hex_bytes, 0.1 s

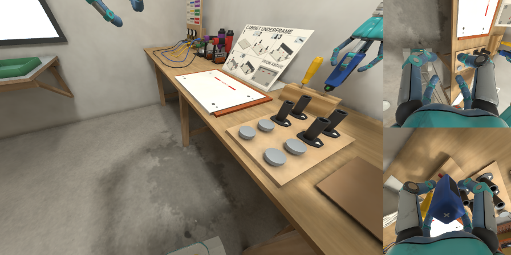R 538 135 470, 0 100 1, -85 1 -52, 57, tips 0 -36 123, 35 0 123, 0 34 123, -35 0 123. L -134 -2 352, 40 90 17, 30 -30 90, 56, tips 0 34 123, 34 0 123, 0 -35 123, -35 0 123. Base. Head -15 42. Camera 324, 0 67 74, 100 0 0

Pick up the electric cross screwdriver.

8008008008008008008738008197FF7DA8007FF8007DA7FF81C8007FF8008008008008008008E2800800800800800800800800800800800800800800800800800
